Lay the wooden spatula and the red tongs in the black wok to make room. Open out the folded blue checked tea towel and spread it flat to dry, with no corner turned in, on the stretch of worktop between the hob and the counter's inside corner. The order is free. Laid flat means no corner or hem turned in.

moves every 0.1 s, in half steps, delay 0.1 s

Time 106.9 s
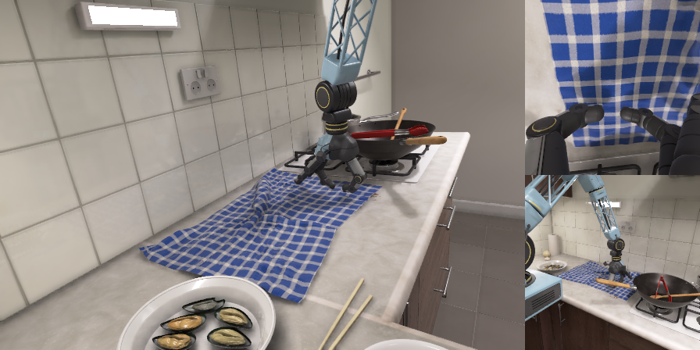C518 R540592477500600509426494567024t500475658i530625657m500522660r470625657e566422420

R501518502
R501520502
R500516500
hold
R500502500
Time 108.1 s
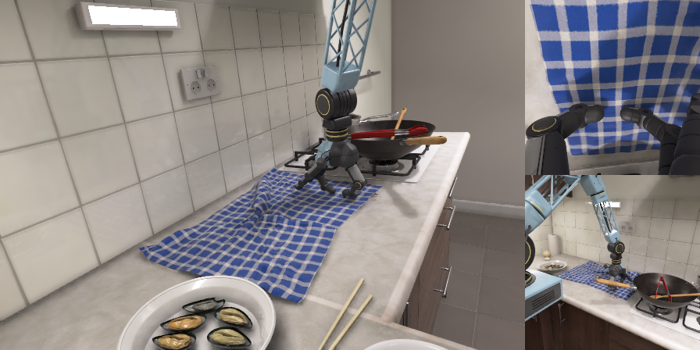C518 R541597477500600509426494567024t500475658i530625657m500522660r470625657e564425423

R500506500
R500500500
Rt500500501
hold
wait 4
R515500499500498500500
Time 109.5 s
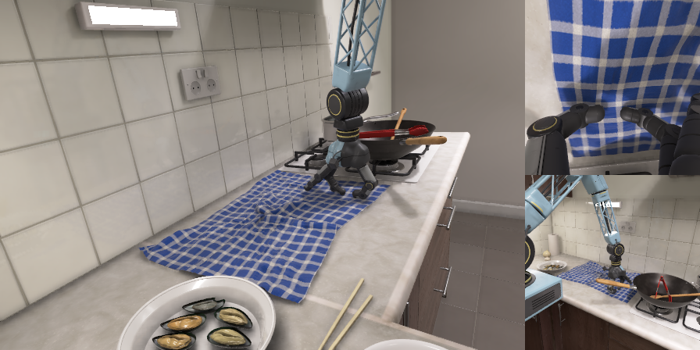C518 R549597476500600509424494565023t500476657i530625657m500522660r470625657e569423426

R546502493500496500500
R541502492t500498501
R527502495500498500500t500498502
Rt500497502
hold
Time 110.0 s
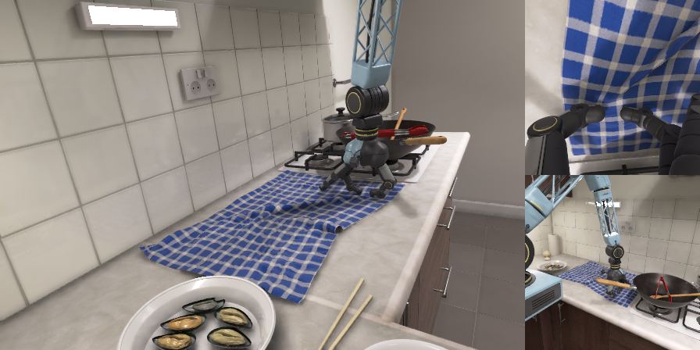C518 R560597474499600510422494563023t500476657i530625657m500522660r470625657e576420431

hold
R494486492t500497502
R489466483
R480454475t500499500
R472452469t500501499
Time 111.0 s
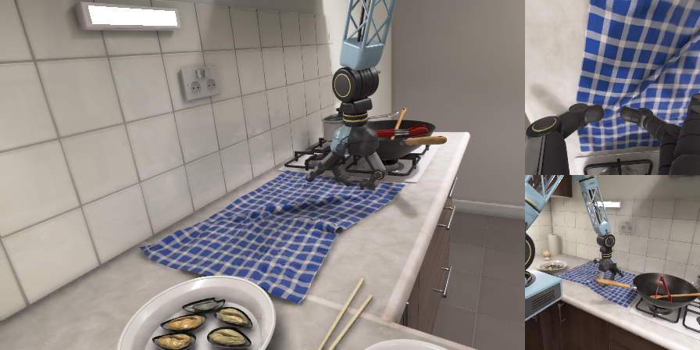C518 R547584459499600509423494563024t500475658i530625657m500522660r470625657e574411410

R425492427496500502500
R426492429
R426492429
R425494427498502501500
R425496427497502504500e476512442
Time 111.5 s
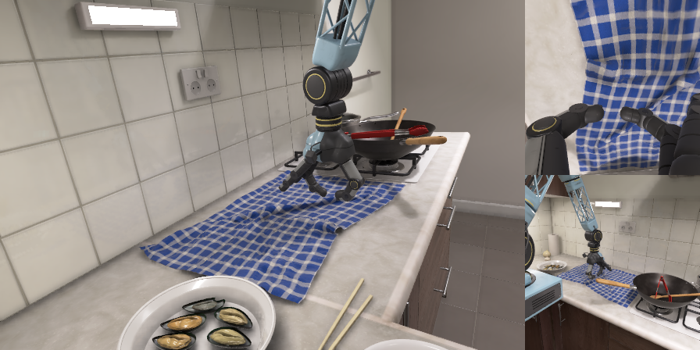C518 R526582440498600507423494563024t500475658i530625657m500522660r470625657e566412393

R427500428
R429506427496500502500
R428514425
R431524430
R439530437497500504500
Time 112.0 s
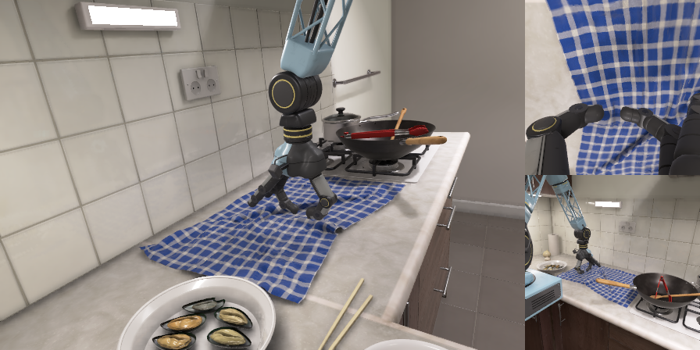C518 R506583420497600505424495565024t500475658i530625657m500522660r470625657e559417378

R451536447
R472538469
R489536488
R499522498
hold
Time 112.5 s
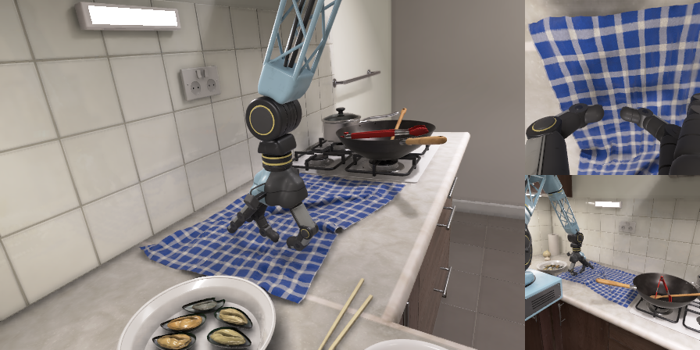C518 R495592408496600504424494565024t500475658i530625657m500522660r470625657e551426373

hold
hold
R501510502
R501518502
hold
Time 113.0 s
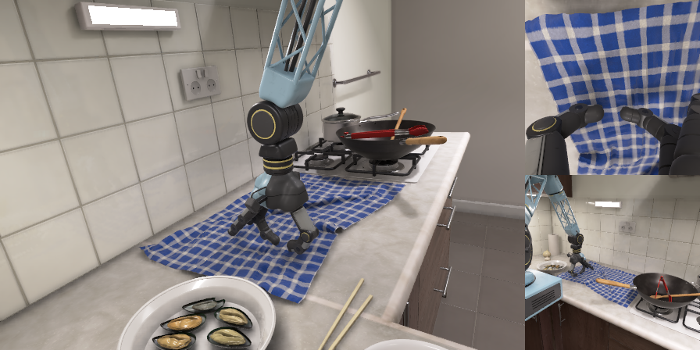C518 R495594408495600504424494565024t500475658i530625657m500522660r470625657e550426374

R500504500
hold
hold
hold
R500502500
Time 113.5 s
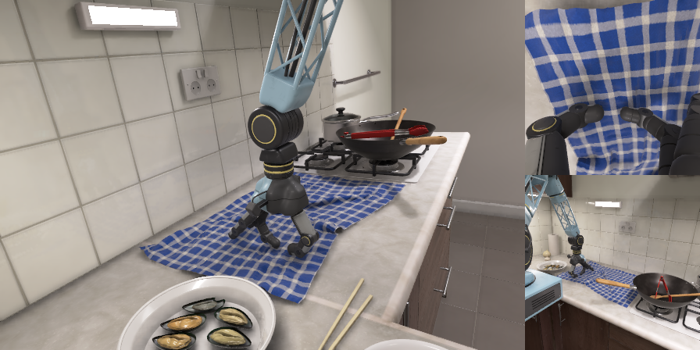C518 R495596408495600504424494565024t500475658i530625657m500522660r470625657e549428375

R500504500
R500506500
R500506500
R500506500
R500506500
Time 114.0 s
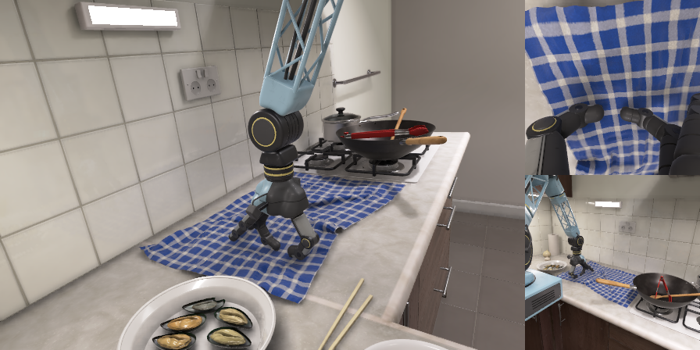C518 R495597408496600504424494565024t500475658i530625657m500522660r470625657e549428375

R500506500
R500498500
hold
hold
hold
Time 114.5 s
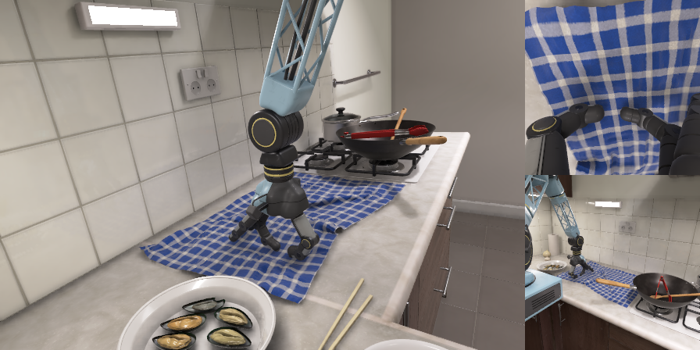C518 R495597408496600504424494565024t500475658i530625657m500522660r470625657e548429375

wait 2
R504502495500502500500
R509502484500504500500
R515502469500506500500
R520502462500508500500
R521502459500510500500
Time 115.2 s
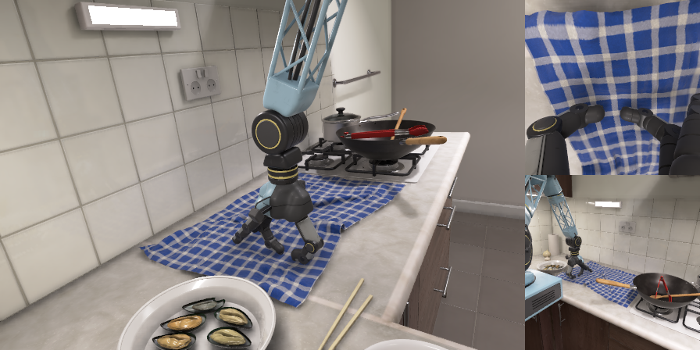C518 R498597404496600504426494567023t500476657i530625657m500522660r470625657e549428373

R521504459500510500500t500499501
R519504463500508500500
R517504468500508500500
R513504477t500498502
Rt500497502
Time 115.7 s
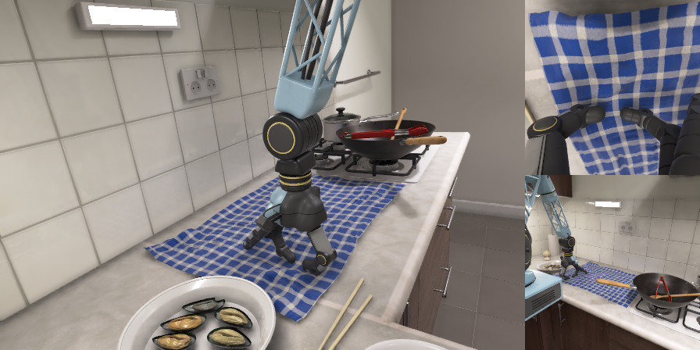C518 R503598394496600504432494573022t500477657i530625657m500522660r470625657e551426365

Rt500497503
Rt500496503
hold
R501494502t500493503m500503500
R502476508t500487503m500507500
R503460523t500485502m500510500
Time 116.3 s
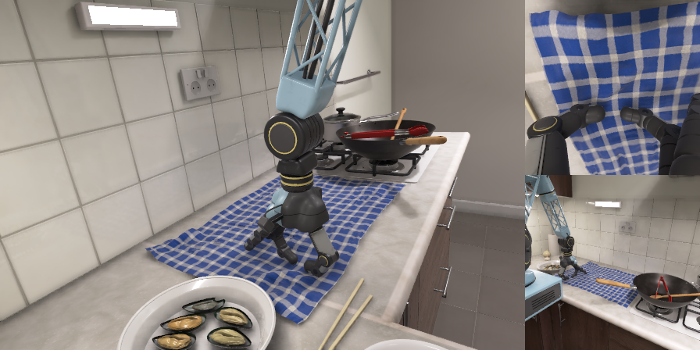C518 R503598394496600504432494573022t500477657i530625657m500522660r470625657e552425364

R503452539t500492500
R503458557t500498499
R504470575500498500500t500501498
R504478593500496500500
R507486603499496498500
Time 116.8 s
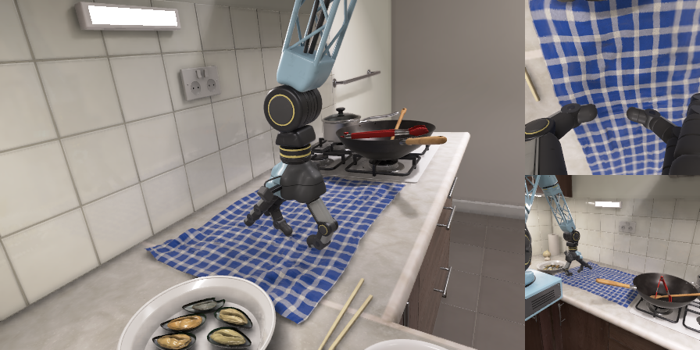C518 R504587406496600504432494573045t500464658i530625657m500532660r470625657e557419371

R508490604499496498500
R506490605500496500500
R506490605500496500500e499508557
R506492605502494499500e498512556
R506492604501494497500e501512561
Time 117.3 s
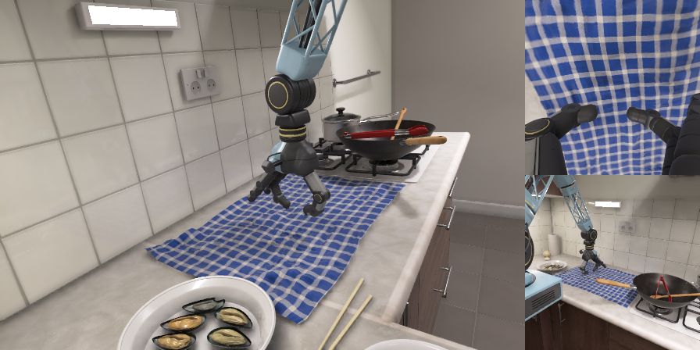C518 R506583434496600503429495570045t500465658i530625657m500532660r470625657e558419389

R506490608e502512563
R507490607500496500500e503514562
R506490605500496500500e505516561
R506490604500496500500e504518559
R506490605500496500500e504520559
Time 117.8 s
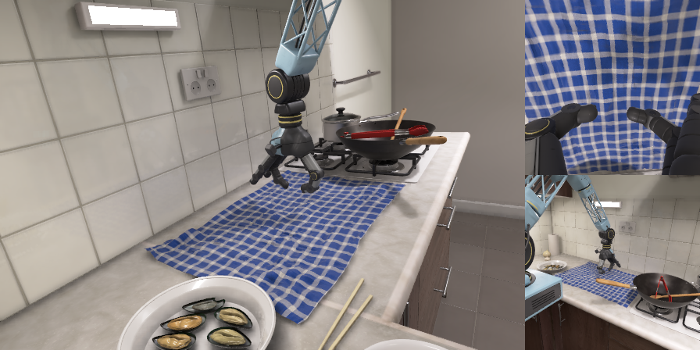C518 R507581463497600503425496566045t500465658i530625657m500532660r470625657e559423406

R506492605500496500500
R506492605500496500500
R506492605500496500500
R508498604500496500500
R506504605500496500500
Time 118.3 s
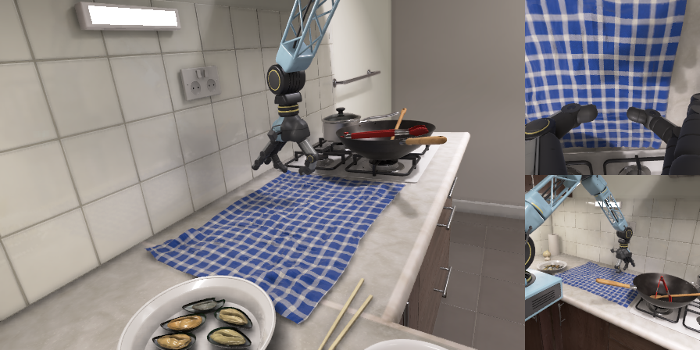C518 R509579492498600502423497563045t500465658i530625657m500532660r470625657e560430423

R506510605500496500500
R507512603502496499500
R509516602502494499500
R508522596e502558558
R506528588501496502500e501560554
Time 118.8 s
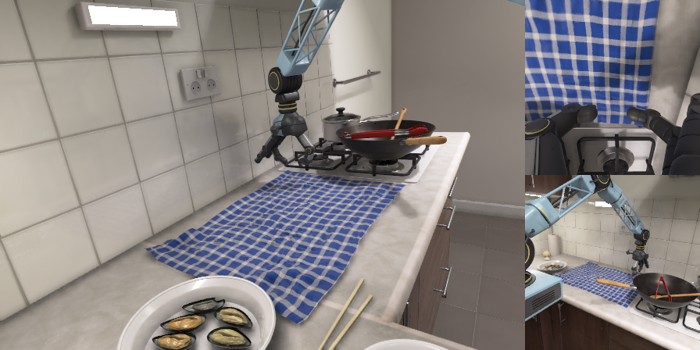C518 R511581520499600501420499560045t500465658i530625657m500532660r470625657e561443441

R503532564
R502534533
R500530509
R500516500
hold
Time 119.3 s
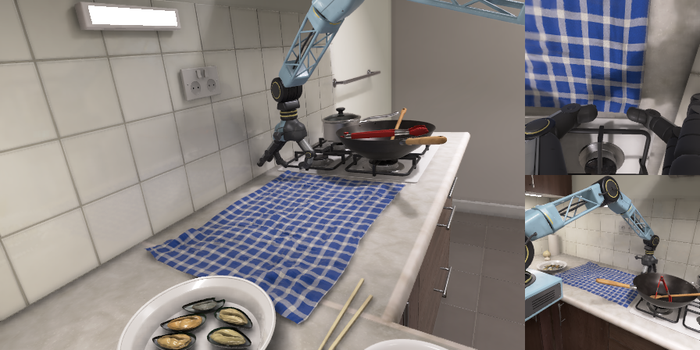C518 R512590534499600501419498558045t500465658i530625657m500532660r470625657e561456451

R502498499500500500500
hold
hold
R501512506
R501522511499498498500
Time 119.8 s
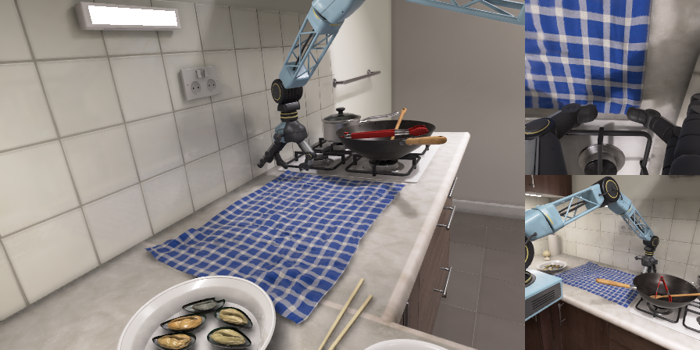C518 R512590534498600501419498558045t500465658i530625657m500532660r470625657e561456451

R501528511
R500524504
R500512500
hold
hold
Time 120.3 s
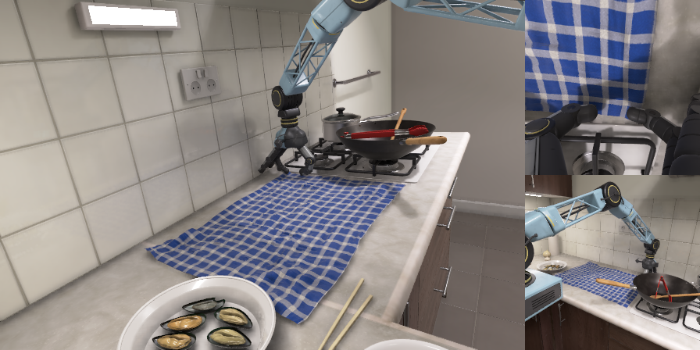C518 R512596536499600501418499557045t500465658i530625657m500532660r470625657e561461453

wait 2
R500504500
R500506500
R500508500
R500506500
R500506500
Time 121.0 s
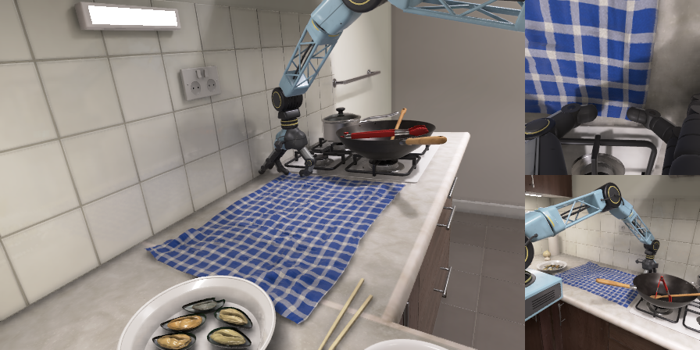C518 R512597536499600501418499558045t500465658i530625657m500532660r470625657e560462454

R500506500
R500508500t500500501m500498500r500499501
R500500500t500503499i500497503m500493498r500497503
Rt500505499i500492507m500491498r500492507
Ri500492507m500492498r500491507
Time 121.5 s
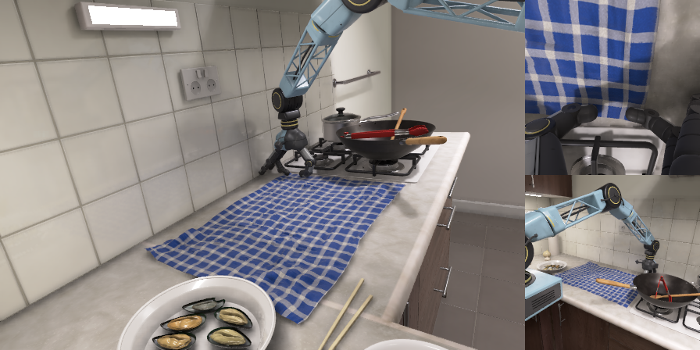C518 R512598536499600501418499558042t500465657i530624657m500530659r470624658e560462454

Rt500505499i500491507m500494499r500491507
Rt500504500i500491507m500496500r500492506
Rt500504500i500491506m500496500r500492506
Rt500499501i500503498m500507502r500505496
Rt500494501i500505495m500511502r500508494
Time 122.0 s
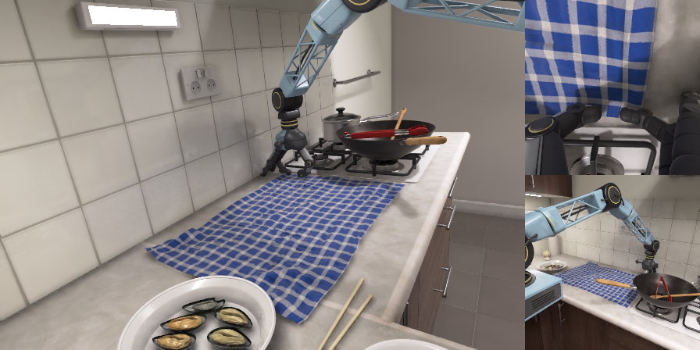C518 R512597536499600501418498558026t500472657i530615665m500520658r470614666e561462454

Rt500497501i500512489m500507502r500512489
Rt500505500i500508493m500496501r500507494
Rt500508500i500507494m500496500r500503497
R500502500m500495500
R500504500m500495500
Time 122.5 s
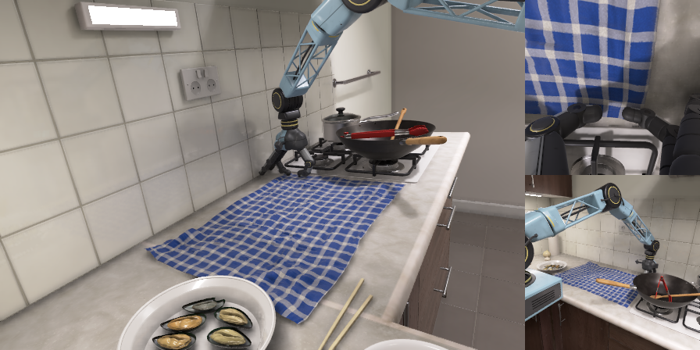C518 R512598536499600501418499558028t500474657i530624658m500525660r470623659e560462454

hold
Rm500496501
Rt500502501m500496501
Rt500502501m500495500
Rt500503501m500495500
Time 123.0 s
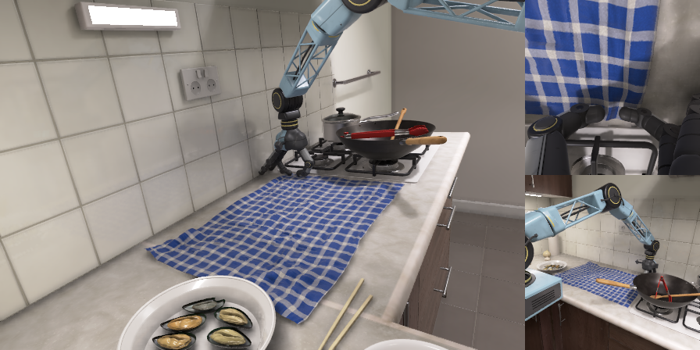C518 R512598536499600501418499557021t500476657i530625657m500520660r470621660e560462454

Rt500504500m500495500
Rt500504500m500495500
Rt500504500m500495500
Rt500504500m500495500
Rm500495500
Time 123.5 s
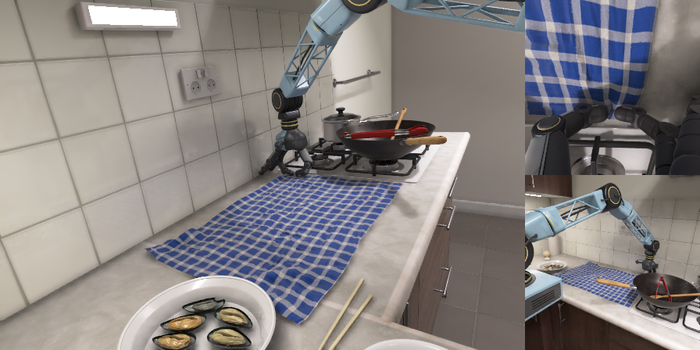C518 R512598536499600501418499557007t500482657i530625657m500512660r470621660e560462454

Rt500504500m500496500
Rm500496501
Rt500504501m500496501
Rt500499500m500495500
Rt500502499m500496498r500503497
Rt500505497i500496503m500492495r500499500
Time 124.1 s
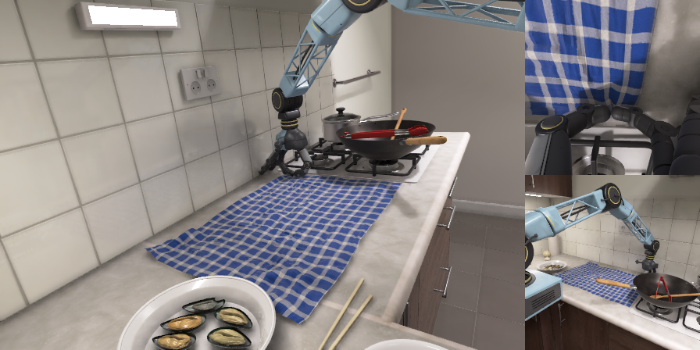C518 R512598536499600501418499557000t500485658i530625657m500508661r470621660e560462454

Rt500508496i500492507m500489493r500496503
Rr500494505
Ri500492506r500494505
Ri500492506r500493505
Rt500507497i500492506r500493505
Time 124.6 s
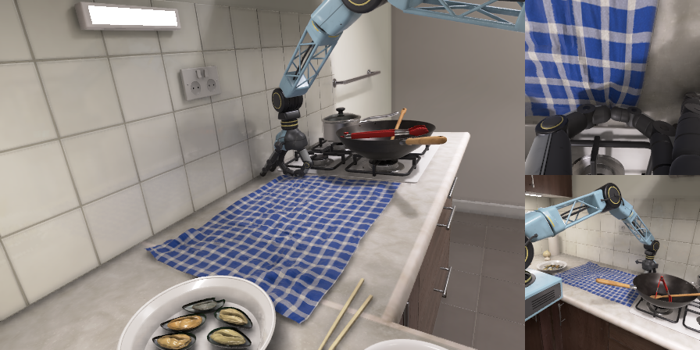C518 R512598536499600501418498557000t500486657i530617663m500506659r470616664e560462454

Ri500492506r500493505
Rr500493505
R504494495
R508480494
R510466490m500489494
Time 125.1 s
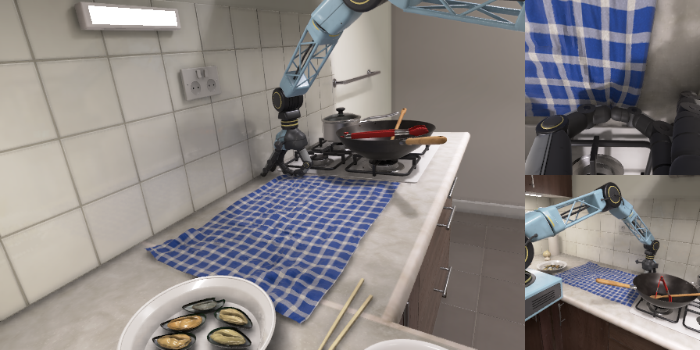C518 R512597536498600501418498558000t500486657i530613667m500506660r470612667e561461454

R511456487
R514452484r500499501
R517450482t500507497
R518454483
R517460484t500507496
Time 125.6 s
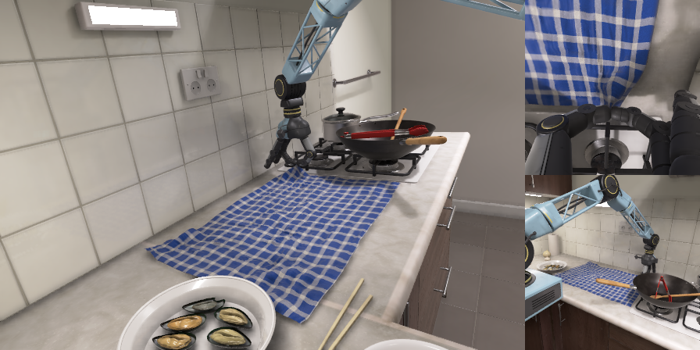C518 R516586532499600501418499557000t500487657i530609670m500506660r470608670e563450449

R510476490t500507496m500489493
R504490495
hold
hold
hold
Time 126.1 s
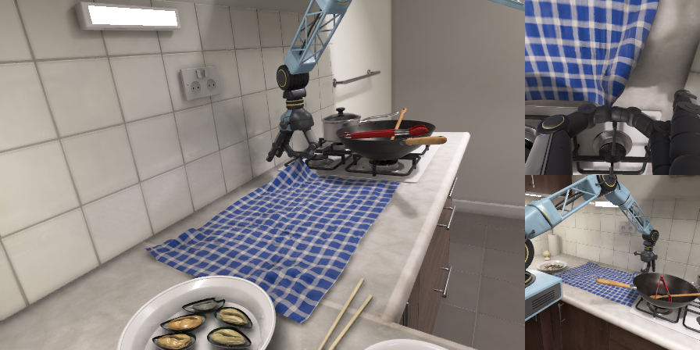C518 R518580530499600501418499557000t500487658i530609670m500506660r470606672e565445447

R502496499
R506482494
R512462484
R519444476
R522436473
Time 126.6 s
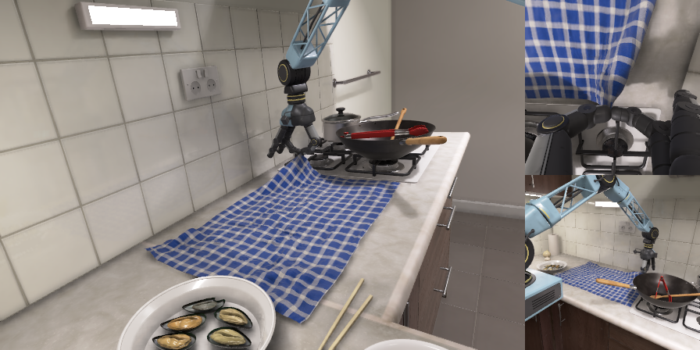C518 R520575528499600501418499557000t500487658i530609670m500506660r470606672e567441445

R524436469
R525438466
R527440461
R529444457e522448456
R534450453
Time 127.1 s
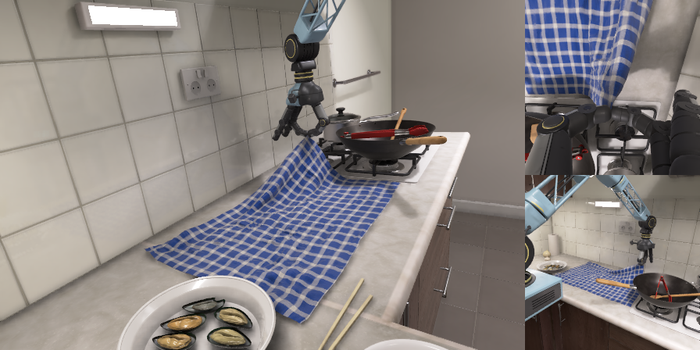C518 R527558519499600501418498557000t500487658i530609670m500506660r470606672e574425436

R533454448
R536458449
R534462450
R527470456
R521476466
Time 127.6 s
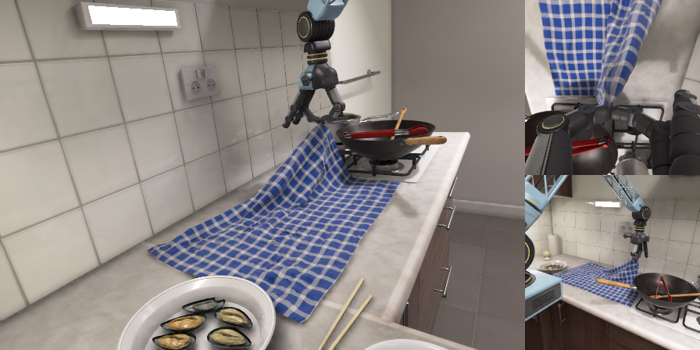C518 R536546505499600501418498557000t500487658i530608670m500506660r470606672e582411423

R511488483
hold
R500500500
hold
hold
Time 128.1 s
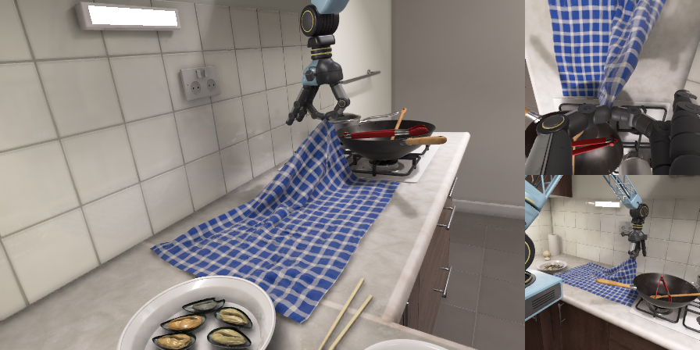C518 R538544502499600501418499557000t500487658i530608670m500506660r470606672e585407420

hold
hold
hold
hold
hold
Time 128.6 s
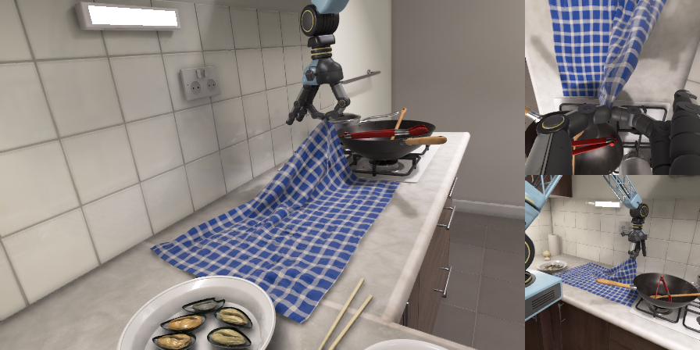C518 R538544502499600501418499557000t500487658i530608670m500506660r470606672e585407420

hold
hold
hold
hold
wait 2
R497518499502502504500
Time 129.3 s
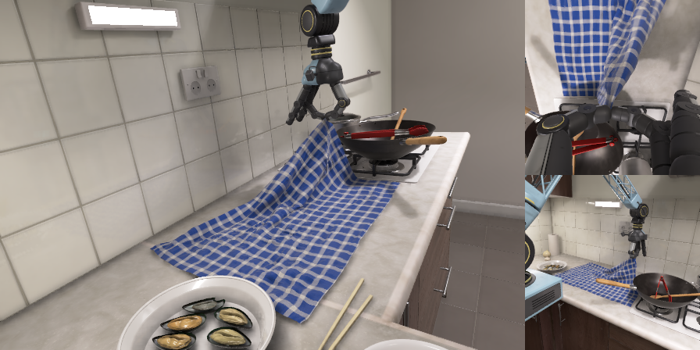C518 R538544502499600501418499557000t500487658i530608670m500506660r470606672e585407420

R493538499505504509500
R489558497508506511500
R486568496512508514500
R488576495512508514500
R488576495510506515500
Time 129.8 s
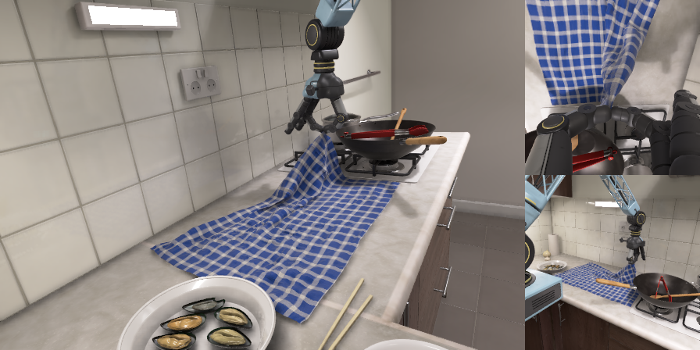C518 R536553501493600505420491560000t500487658i530608670m500506660r470606672e584409422

R492574493510508515500
R496570488509508513500
R506564481506508508500
R515556476503508505500
R521546471499508503500
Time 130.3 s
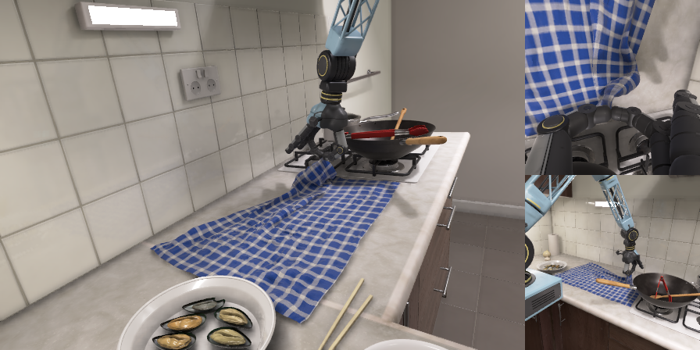C518 R534575499483597516427477565000t500487658i530608670m500506660r470606672e582414429

R525538471497508499500
R527534470496508497500
R529534469495508496500
R529532469495508496500
R527530470495508496500
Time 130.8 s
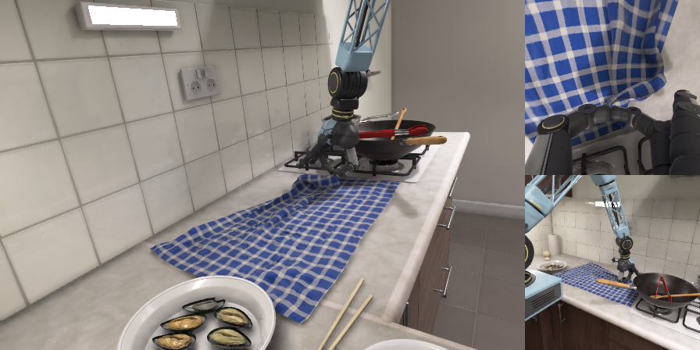C518 R541586491484598515433478571000t500487658i530608670m500506660r470606672e582417433

R523526474497508495500
R520522478498506496500
R511512487
hold
hold
